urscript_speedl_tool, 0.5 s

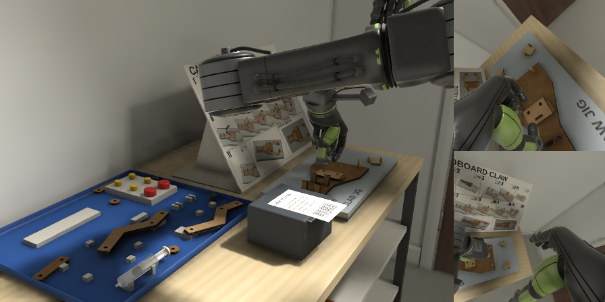R 329 90 1028, 0 100 0, -29 0 96, 96, tips 15 -12 123, 21 106 124, 4 106 125, -13 107 122, -28 104 102. L 226 397 1039, -11 99 -12, -54 -16 -82, 23, tips 17 -20 106, 17 -73 107, 6 -44 74, -10 -40 66, -21 -39 59. Base. Camera 450, 0 33 94, 100 0 0

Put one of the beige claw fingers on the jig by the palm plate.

speedl(in_tool([0.001, -0.001, 0.000, 0.00, 0.00, 0.00]), a=5) # right
rq_move(0) # right
set_thumb([0.000, 0.000, 0.000]) # right
set_index([0.000, 0.000, 0.000]) # right
set_middle([0.000, 0.000, 0.000]) # right
set_ring([0.000, 0.000, 0.000]) # right
set_little([0.000, 0.000, 0.000]) # right
speedl(in_tool([-0.081, 0.161, 0.000, 0.05, 0.05, -0.37]), a=5) # left
rq_move(192) # left
set_thumb([0.000, 0.000, 0.000]) # left
set_index([0.000, 0.000, 0.000]) # left
set_middle([0.000, 0.000, 0.000]) # left
set_ring([0.000, 0.000, 0.000]) # left
set_little([0.000, 0.000, 0.000]) # left
set_base([0.000, 0.000, 0.000])
